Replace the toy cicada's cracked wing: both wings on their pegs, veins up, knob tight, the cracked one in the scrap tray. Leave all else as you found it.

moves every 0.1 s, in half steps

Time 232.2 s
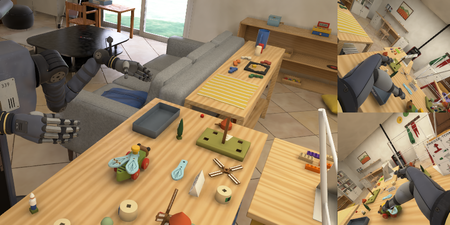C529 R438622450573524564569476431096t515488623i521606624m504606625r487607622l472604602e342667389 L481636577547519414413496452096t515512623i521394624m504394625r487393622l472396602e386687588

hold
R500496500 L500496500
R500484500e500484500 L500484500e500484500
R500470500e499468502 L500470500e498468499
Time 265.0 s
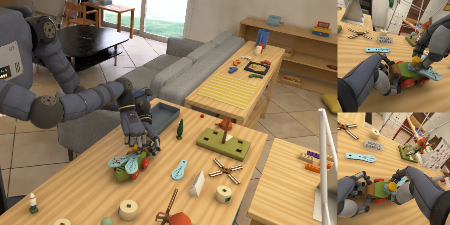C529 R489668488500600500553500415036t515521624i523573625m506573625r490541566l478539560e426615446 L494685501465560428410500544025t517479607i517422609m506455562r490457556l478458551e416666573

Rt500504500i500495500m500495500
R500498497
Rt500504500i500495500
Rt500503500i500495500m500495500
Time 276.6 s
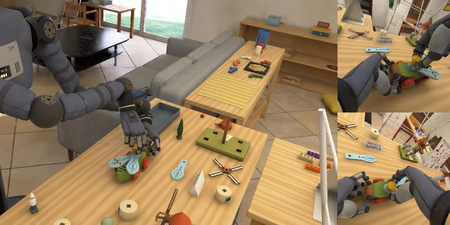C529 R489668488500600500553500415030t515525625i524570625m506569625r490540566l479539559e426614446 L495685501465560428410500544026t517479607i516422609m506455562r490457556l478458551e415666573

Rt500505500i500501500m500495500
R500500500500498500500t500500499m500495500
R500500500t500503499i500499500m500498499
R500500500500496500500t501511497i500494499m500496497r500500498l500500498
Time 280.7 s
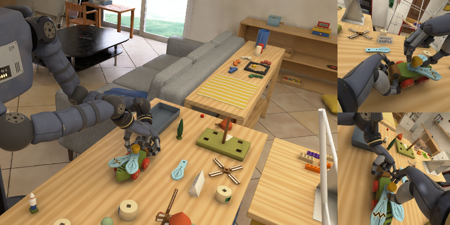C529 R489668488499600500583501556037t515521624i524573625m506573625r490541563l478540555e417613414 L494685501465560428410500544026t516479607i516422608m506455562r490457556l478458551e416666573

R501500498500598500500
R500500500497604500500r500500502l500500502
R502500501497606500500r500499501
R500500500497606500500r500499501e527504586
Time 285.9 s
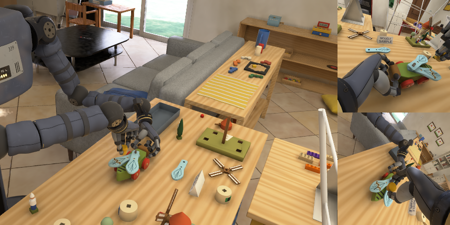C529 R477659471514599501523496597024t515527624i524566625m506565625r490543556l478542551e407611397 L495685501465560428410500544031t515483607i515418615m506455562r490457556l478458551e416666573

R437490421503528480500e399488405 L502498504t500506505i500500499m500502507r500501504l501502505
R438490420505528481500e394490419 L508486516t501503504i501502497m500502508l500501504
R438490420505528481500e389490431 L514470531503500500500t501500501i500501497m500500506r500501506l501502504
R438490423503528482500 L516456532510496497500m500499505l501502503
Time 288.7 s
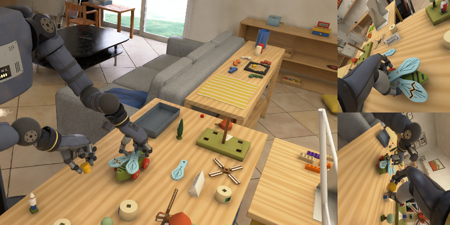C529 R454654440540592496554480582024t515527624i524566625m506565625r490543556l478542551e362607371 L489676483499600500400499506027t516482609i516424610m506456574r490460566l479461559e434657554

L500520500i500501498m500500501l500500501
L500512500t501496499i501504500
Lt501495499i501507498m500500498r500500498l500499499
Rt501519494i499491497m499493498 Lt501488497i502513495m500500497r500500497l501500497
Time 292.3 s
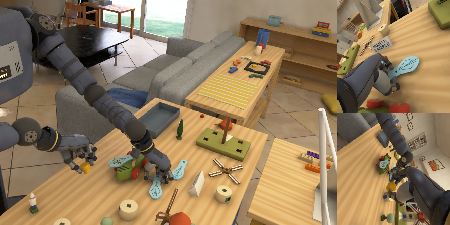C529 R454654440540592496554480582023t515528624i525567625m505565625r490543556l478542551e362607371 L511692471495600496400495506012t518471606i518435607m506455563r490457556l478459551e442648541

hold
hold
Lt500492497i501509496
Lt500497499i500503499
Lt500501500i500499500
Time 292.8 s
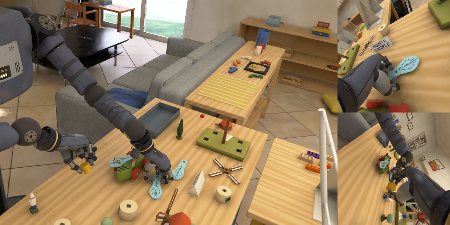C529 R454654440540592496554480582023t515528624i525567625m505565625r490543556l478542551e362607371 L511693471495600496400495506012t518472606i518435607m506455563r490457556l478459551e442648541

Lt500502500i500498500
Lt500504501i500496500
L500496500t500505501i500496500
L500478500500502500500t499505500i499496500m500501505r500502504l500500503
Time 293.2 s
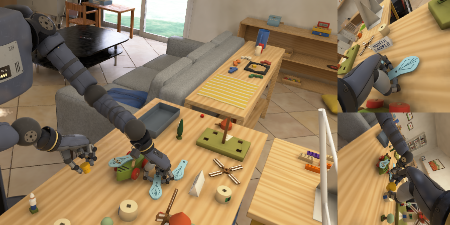C529 R454654440540592496554480582023t515528624i525567625m505565625r490543556l478542551e362607371 L511692471495600496400495506017t517475607i518431607m506455563r490457556l478459551e442648541

L500456500500506500500m500501506r500501503l500501503
L500442500501514498500m500500506r500502507l501502506
L500434500501526498500m500500506r500501504e522482524
L498434503500532497500m500500505r500500504l500500503e524480531
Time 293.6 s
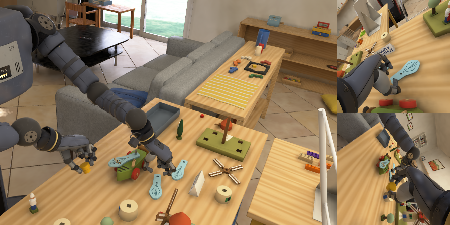C529 R454654440540592496554480582023t515528624i525567625m505565625r490543556l478542551e362607371 L511683470495600497401496514021t517479606i517429607m506456569r490459561l478460556e445645544

L491438508500534497500m500501504r500500502l500500502
L481448515501534498500r500500502l500500502
L473460525501534498500m500500501
L464474533501534498500r500500502
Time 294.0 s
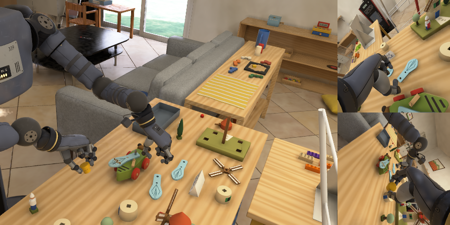C529 R454654440540592496554480582023t515528624i525567625m505565625r490543556l478542551e362607371 L507669474497600498409498542021t517479606i517429607m506457574r490459564l478460559e448643553

L457486540501534498500r500501501
L453494545501534498500r500501501
Rt502518495i497489497 L451500548501534498500
L452506544500534500500
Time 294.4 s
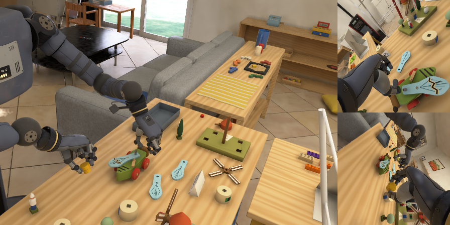C529 R454654440540592496554480582023t515528624i525567625m505565625r490543556l478542551e362607371 L499667482499600500421499561021t517479606i517429607m506456574r490460566l478460559e445645567

L458512538500532500500
L471516528500526500500
L483518515500518500500
L494512505500508500500
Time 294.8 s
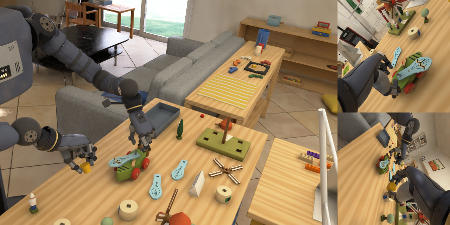C529 R454654440540592496554480582023t515528624i523567625m505565625r490543556l478542551e362607371 L491671490500600500437500577021t517479606i517429607m506456574r490460566l478460559e442646577

hold
hold
L502512501500500500500
L502524501
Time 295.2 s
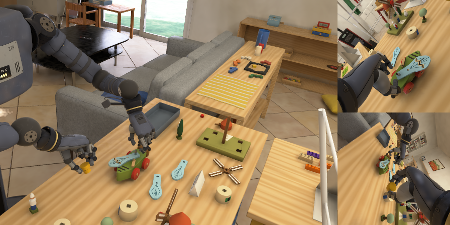C529 R454654440540592496554480582023t515528624i523567625m505565625r490543556l478542551e362607371 L490672490500600500437500578021t517479606i517429607m506456574r490460566l478460559e442647578

L500532500
L500532500
Rt501518495i499489497m501493498 L500528500
L500524500
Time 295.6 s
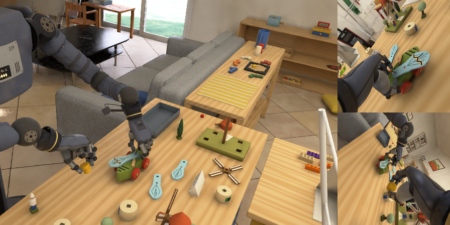C529 R454654440540592496554480582024t515528624i523567625m505565625r490543556l478542551e362607371 L491679490500600500438500578021t517479606i517429607m506456574r490460566l478460559e440649578

L500514500
hold
Li500499501
L500504500
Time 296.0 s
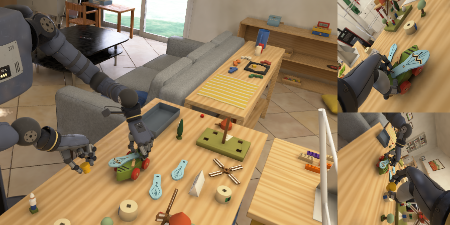C529 R454654440540592496554480582024t515528624i524567625m506566625r490543556l478542551e362607371 L491680490500600500437500578021t517478606i517429607m506456574r490460566l478460559e439649578

Lt500496500i500503501
Lt500495500i500504501
Lt501495500
Li501504501
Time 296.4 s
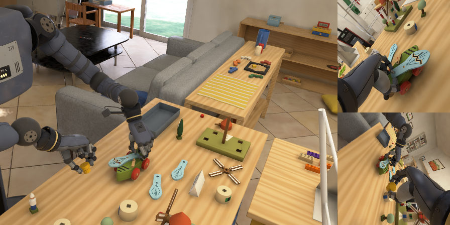C529 R454654440540592496554480582024t515528624i524567625m506566625r490543556l478542551e362607371 L491680489500600500437500578015t517474606i517432607m506456574r490460566l478460559e439649578

L499504502500502500500i501504500
Lt500503500i501504500
Li500504500
Lt500498499i500503499
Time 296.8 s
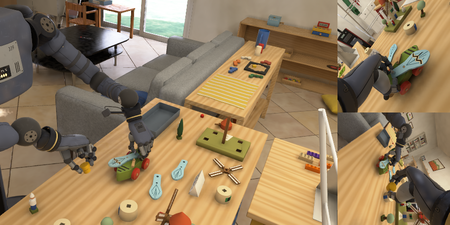C529 R454654440540592496554480582024t515528624i524567625m506566625r490543556l478542551e362607371 L491680489500600499438501579014t517475606i518436607m506456574r490460566l478460559e439649578

L499502502t501492498i501506497m500500497r500500497l501500498
L499490502t501488497i501509496
L499478502m500500497r500500497l501500497
L502468501t501489496i502511495m500500497r500500497
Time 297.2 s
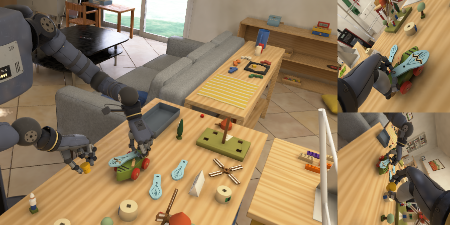C529 R454654440540592496554480582024t515528624i524567625m506566625r490543556l478542551e362607371 L491678490500600500438500579012t517473606i518436607m506456571r490460563l479460557e440649578

L500466500t501488496i502512495m500500497r500500497l501500498
L500468500m500500497r500500497l500500498
L500472500m500500497r500500497l500500498
L500482500
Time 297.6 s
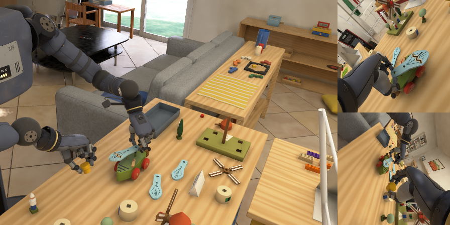C529 R454654440540592496554480582024t515528624i524567625m506566625r490543556l478542551e362607371 L491671490500600500438501579011t518472607i518436608m506456567r490460560l479460554e442646578

Lt500488495m500500497r500499497l500499498
hold
hold
L505490524502498501500m500499498r499499499l500499499
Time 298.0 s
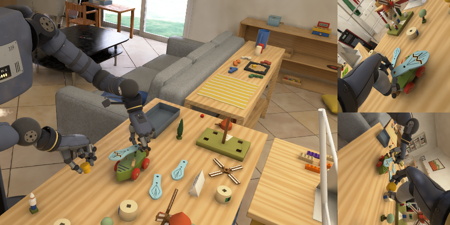C529 R454654440540592496554480582024t515528624i524567625m506566625r490543556l478542551e362607371 L491670490500600500438500579011t517472607i518436608m506456564r490459557l479459552e442646578

L510480550
L513480578500498500500
L517488596500498500500r500498499l500499499
L518494605502498501500
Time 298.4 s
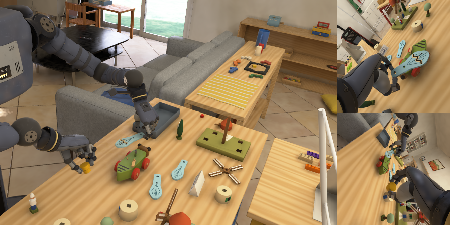C529 R454654440540592496554480582024t515528624i524567625m506566625r490543556l478542551e362607371 L494667505500600500437500577012t517472607i518436608m506455563r490458556l478458551e440643590

L518498605502498501500
Rt503518494m500492497 L519498603502496501500
L519498603
L521500604502498501500
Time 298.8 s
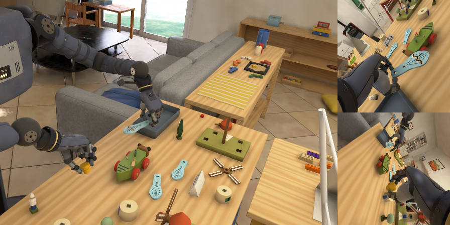C529 R454654440540592496554480582023t516528624i524567625m506566625r490543556l478542551e362607371 L498667531499600501435499576012t517472607i518436608m506455563r490457556l478458551e433636606

L520500606502498501500
L518500605
L519502603500496500500
L519506603502496501500
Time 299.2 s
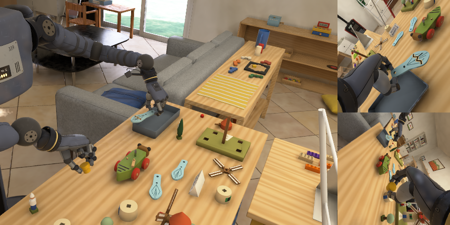C529 R454654440540592496554480582023t516528624i524567625m506566625r490543556l478542551e362607371 L503667554499600502433498574012t517472607i518436608m506455563r490457556l478458551e426628618

L519514603
L518530595503498500500
L515546582503496500500
L510550553
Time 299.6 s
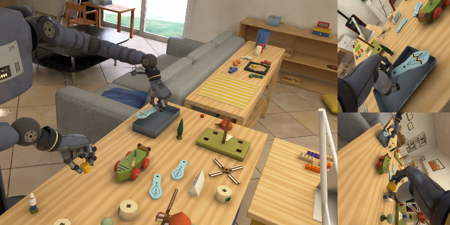C529 R454654440540592496554480582023t516528624i524567625m506566625r490543556l478542551e362607371 L506673571499600503432497573012t517472607i518436608m506455563r490457556l478458551e421623624

L505546524500498500500
L501528506
L499508502
hold
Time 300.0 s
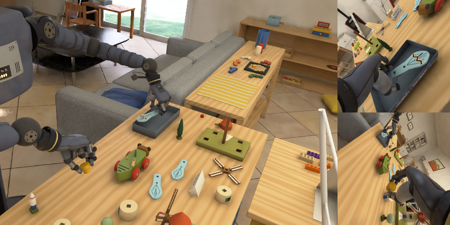C529 R454654440540592496554480582023t516528624i524567625m506566625r490543556l478542551e362607371 L507679575499600503431497573012t517472607i518436608m506455563r490457556l478458551e420625623

L498500499
L501502498e500494503
L504512498498498499500
L505522496495498496500
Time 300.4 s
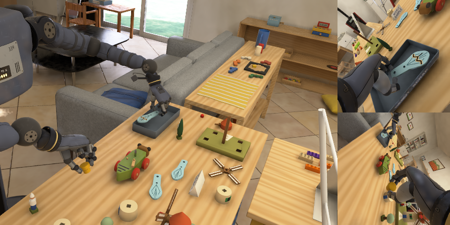C529 R454655440540592496554480582023t516528624i524567625m506566625r490543556l478542551e362607371 L507681574499600502431498572012t517472607i518436608m506455563r490457556l478458551e420624624

L502532497495498496500
L501534498
L500532500
L500526500
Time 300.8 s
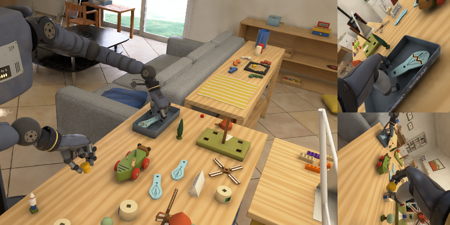C529 R454654440540592496554480582023t516528624i524567625m506566625r490543556l478542551e362607371 L508688574501600501430500572012t517472607i518436608m506455563r490457556l478458551e420628622

Rt501518495 L500516500
hold
hold
hold
hold
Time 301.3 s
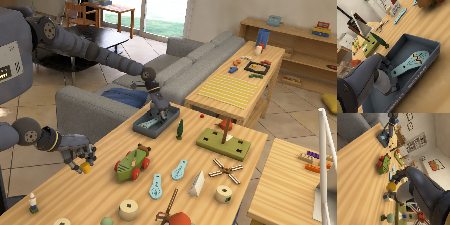C529 R454654440540592496554480582024t515528624i524567625m506566625r490543556l478542551e362607371 L507690574501600501430500572012t517472607i518436608m506455563r490457556l478458551e419629621

Lt500491496i502509496
Lt500497499i501503499
Lt500501500i500499500
Lt500503500i499498500
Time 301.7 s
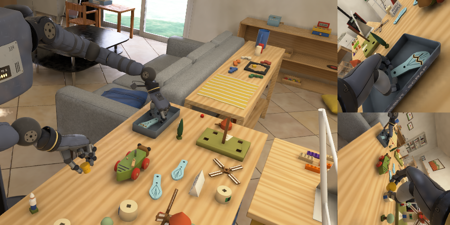C529 R454654440540592496554480582024t515528624i524567625m506566625r490543556l478542551e362607371 L508689574501600501430500572013t517473607i518435608m506455563r490457556l478458551e419629621

Lt500504501i499497500
L500496500t499505501i499496500
L500478500t499504499i499494499m500501505r500502504l501502503
L500456500t500502499m500502507l501503504
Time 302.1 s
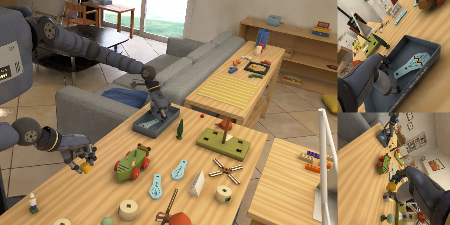C529 R454654440540592496554480582024t515528624i524567625m506566625r490543556l478542551e362607371 L508686574501600501430500572021t516478607i517429608m506456565r490458558l478459552e419628622

L500442500500498500500m500502508r500502507l500501504
L501436496500496500500m500500506r500500504l501502503
L507430480500492500500m500499504r500500504l501502503
L516430459500488500500r500500502l501501503
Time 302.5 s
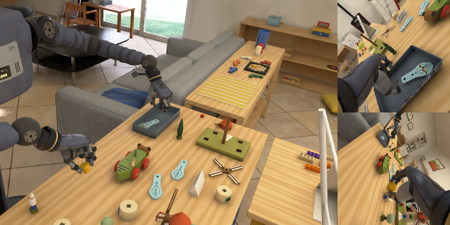C529 R454654440540592496554480582024t515528624i524567625m506566625r490543556l478542551e362607371 L509672571501600501427500568021t517478607i517428607m506457573r490459563l479462557e421623624

L528448433499486502500r500500502
L537472412499486502500m500500501r500500502
L541488403500488500500l500500501
L541496403500488500500l500500501
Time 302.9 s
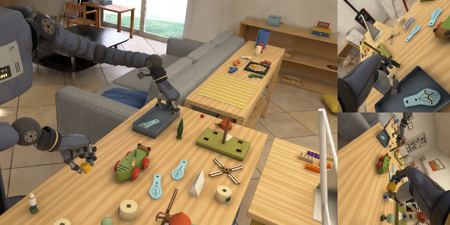C529 R454655440540592496554480582024t515528624i524567625m506566625r490543556l478542551e362607371 L517666552500600500421500561021t517478607i517427607m506456574r490459566l479461559e431629613

L540498405500488500500
L540498405501488498500
L540500405501488498500
L538502404498488499500
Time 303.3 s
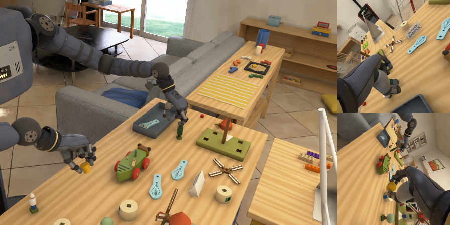C529 R454654440540592496554480582024t515528624i524567625m506566625r490543556l478542551e362607371 L525666531500600501415499553021t517478607i517427607m506456574r490459566l479461559e443634595

L538506404498488499500
L539514406501488498500
L537528412501486498500
L534544420498484499500
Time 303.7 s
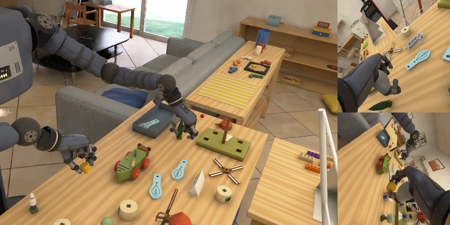C529 R454654440540592496554480582024t515528624i524567625m506566625r490543556l478542551e362607371 L534670511500600501410499545021t517478607i517427607m506456574r490459566l479461559e451636575

L526566437498484499500
L518580456501486498500
L509574479501490498500
L502556494498492499500
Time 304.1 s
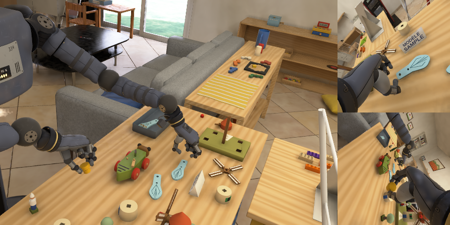C529 R454655440540592496554480582024t515528624i524567625m506566625r490543556l478542551e362607371 L537684503500600501407499537021t517478607i517427607m506456574r490459566l479461559e452638562

L499530502
L500510503
hold
hold
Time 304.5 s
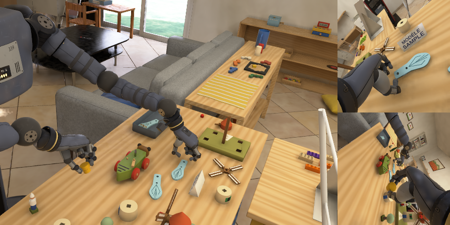C529 R454654440540592496554480582024t515528624i524567625m506566625r490543556l478542551e362607371 L537688503500600500406500535021t517478607i517427607m506456574r490459566l479461559e451640561

L500510497
L500522497
L498526499
L500522500
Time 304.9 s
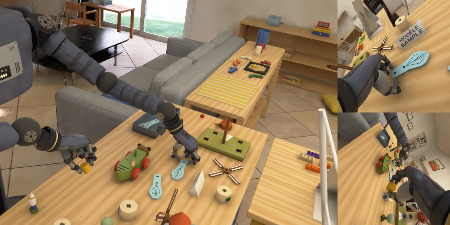C529 R454654440540592496554480582024t515528624i524567625m506566625r490543556l478542551e362607371 L537692503500600500406500535021t517478607i517427607m506456574r490459566l479461559e450640560

L500514500
hold
hold
Lt500495500i500504501
hold
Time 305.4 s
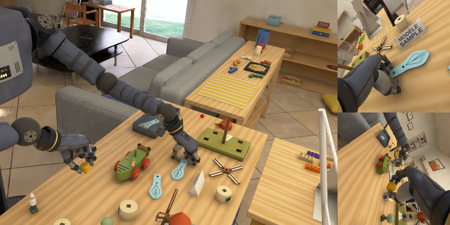C529 R454654440540592496554480582024t515528624i524567625m506566625r490543556l478542551e362607371 L537693503500600500406500535020t517478607i517428607m506456574r490459566l479461559e450641559

Li501505501
Li501505500
Li501505500
Lt500499500i500505500
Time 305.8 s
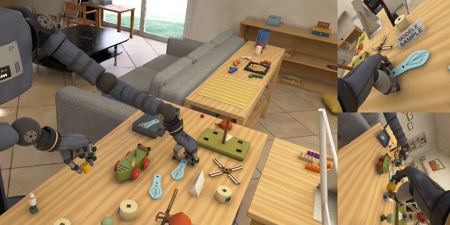C529 R454654440540592496554480582024t515528624i524567625m506566625r490543556l478542551e362607371 L537693502500600500406500535013t517473607i518434607m506456574r490459566l479461559e450641559

Lt500501500i500501500
L499500502t501496498i501504498m500500498r500500498l500499499
L499490502t501491496i501508496m500500497r500500497l501500497
L502478501t501490496i501510496m500500497
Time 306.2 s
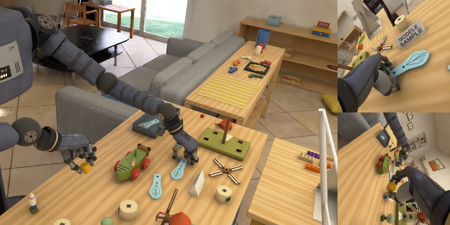C529 R454655440540592496554480582024t515528624i524567625m506566625r490543556l478542551e362607371 L537692503500600500406500535011t517472606i518435607m506456572r490459564l479461557e450641560

L502470501t501489496i502512495m500500497r500500497l501499497
L500472500m500500497r500500497l501499497
L500482500t501488496m500500497
Lt501488495m500500497r500500497l500500498
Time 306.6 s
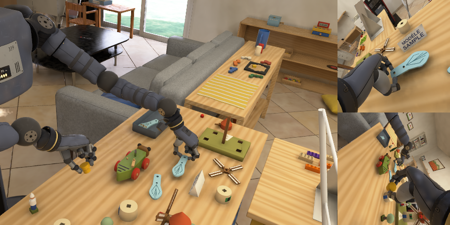C529 R454654440540592496554480582024t515528624i524567625m506566625r490543556l478542551e362607371 L537687503500600500406500535011t517472607i518436608m506456568r490459560l479460554e451640561

hold
Lm500500497r500499497l500500498
L498496499
L496476499500506500500m500500497l500499498
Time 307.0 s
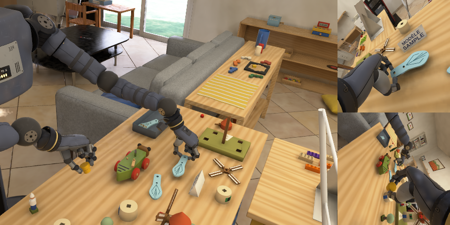C529 R454654440540592496554480582024t515528624i524567625m506566625r490543556l478542551e362607371 L537687503500600500406500535011t518472607i518436608m506456565r490459558l479460552e451639561

L493452500500512500500m500499498r499499498
L479434494499518502500e508484529
L460428490498524503500e506486535
L439440484498528503500e498496536
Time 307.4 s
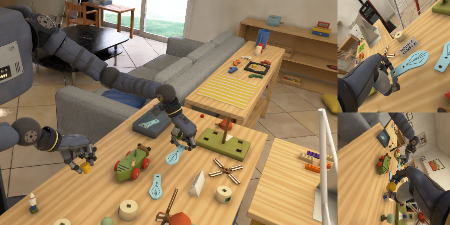C529 R454654440540592496554480582024t515528624i524567625m506566625r490543556l478542551e362607371 L531672501499600499413500549012t518472607i518435608m506455563r490458556l478459551e452637566

L423456479499528502500
L413476476500526503500
L409488474499524504500
L408498472499522504500
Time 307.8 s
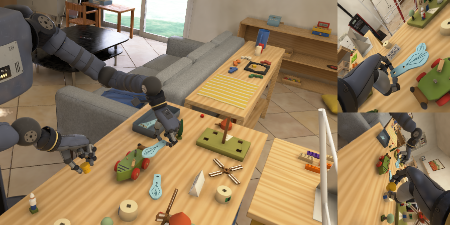C529 R454654440540592496554480582024t515528624i524567625m506566625r490543556l478542551e362607371 L512667496498600499424499565012t518472607i518436608m506455563r490458556l478459551e449639573

L409504474498522503500
L411508475498522503500
L417510477499520504500
L438514483499516504500
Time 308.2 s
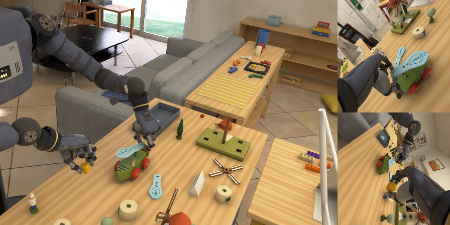C529 R454654440540592496554480582024t515528624i524567625m506566625r490543556l478542551e362607371 L493669490496600499435498576012t518472607i518436608m506455563r490458556l478459551e444644577

L462518491499514502500
L484514495
L494506498
hold
hold
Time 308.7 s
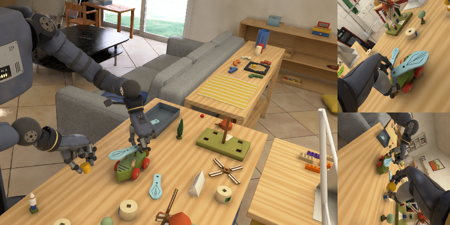C529 R454654440540592496554480582024t515528624i524567625m506566625r490543556l478542551e362607371 L490671489496600498438498579012t518472607i518436608m506455563r490458556l478459551e443646578

L502502501499500502500
L503508502498502503500
L502514504
L500518503t499489495m500499499r500499500l500499500
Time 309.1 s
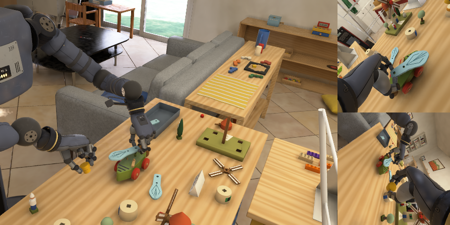C529 R454654440540592496554480582024t515528624i524567625m506566625r490543556l478542551e362607371 L490673490494600497439498579012t518472607i518436608m506455563r490458556l478459551e442646578

L500522500
L498524499
L498524499
L500522500
